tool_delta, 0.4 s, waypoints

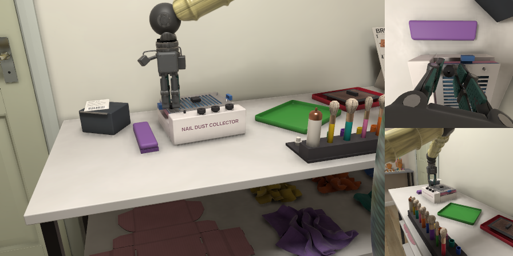R -76 278 941, 0 100 0, 0 0 100, 32. Base. Camera 387, -2 37 93, 100 4 0

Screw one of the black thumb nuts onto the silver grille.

R500500501500500400500
